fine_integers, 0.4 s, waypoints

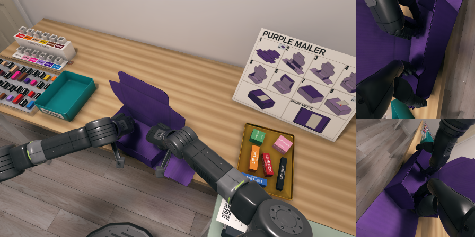R 479 -74 18, 28 -2 -96, 19 98 3, 0, tips 17 44 121, 19 57 125, 4 53 123, -12 53 122, -27 55 109. L 457 93 36, 9 58 -81, -84 49 25, 83, tips 15 2 125, 21 -95 126, 4 -96 126, -12 -98 121, -27 -95 107. Base. Camera 132 -252 754, 54 18 -83, 34 -94 2
47860,-7374,1811,2857,28401,55,0,1693,4365,12120,1874,5662,12472,431,5290,12252,-1206,5259,12202,-2690,5465,10932,45712,9291,3573,-12424,23704,6996,8314,1478,244,12459,2115,-9538,12573,397,-9603,12578,-1205,-9799,12108,-2724,-9548,10678,0,0,0

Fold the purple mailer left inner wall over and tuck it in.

47437,-7733,-244,2804,28595,-318,0,1728,6088,11301,1960,4272,11965,443,5121,12177,-1253,5295,12203,-2707,5476,10937,45596,9367,2639,-12415,23821,7550,7393,1474,-649,12558,2116,-9161,12673,397,-9405,12578,-1219,-9139,12196,-2724,-9248,10778,-20,-21,-6
